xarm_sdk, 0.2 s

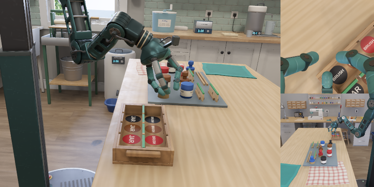R 345 -434 996, 27 -46 -85, -96 -5 -28, 32, tips 0 -24 152, 21 12 153, -21 12 152. Base. Camera 36 -1094 1251, 30 89 -35, 95 -30 4
arm.set_servo_cartesian([345.1, -434.3, 995.7, -161.5, -26.9, -95.9])
arm.set_gripper_position(187)
arm.move_thumb(0.0, -24.3, 152.0)
arm.move_index(21.4, 12.3, 152.5)
arm.move_middle(-21.3, 12.3, 152.4)
base.move(0.0, 0.0, 0.0)

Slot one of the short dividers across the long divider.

arm.set_servo_cartesian([382.2, -408.3, 998.6, -158.4, -30.9, -91.6])
arm.set_gripper_position(188)
arm.move_thumb(0.0, -24.4, 152.0)
arm.move_index(21.4, 12.5, 152.5)
arm.move_middle(-21.4, 12.5, 152.4)
